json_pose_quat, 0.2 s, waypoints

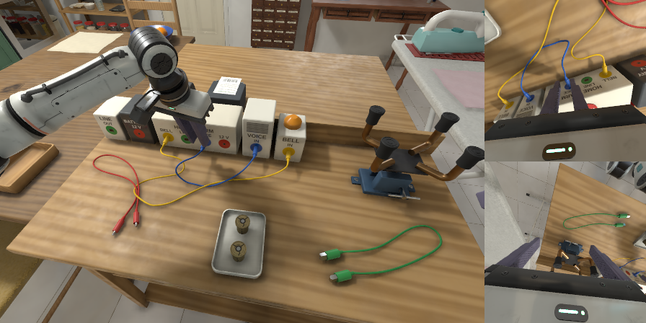R 407 -368 210, 34 7 -94, -21 98 0, 128. L 574 205 87, 29 -6 -95, 22 97 0, 25. Base. Head 10 47. Camera 148 14 487, 67 12 -73, 18 -98 0
{"right": {"position": [0.407, -0.368, 0.210], "rotation": [0.174, -0.102, 0.979, 0.017], "gripper": 0.128}, "left": {"position": [0.574, 0.205, 0.087], "rotation": [0.151, 0.112, 0.982, -0.015], "gripper": 0.025}, "base": [0.000, 0.000, 0.000], "head": [0.177, 0.821]}

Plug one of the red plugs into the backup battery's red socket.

{"left": {"position": [0.555, 0.212, 0.094], "rotation": [0.143, 0.242, 0.959, -0.036]}}
